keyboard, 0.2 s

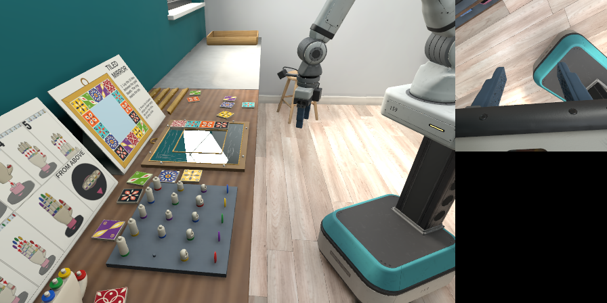R 243 409 849, 0 100 0, 48 0 88, 66. Base. Camera 502, -1 53 85, 100 3 0

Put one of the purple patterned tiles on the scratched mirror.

B 13 0 0.8
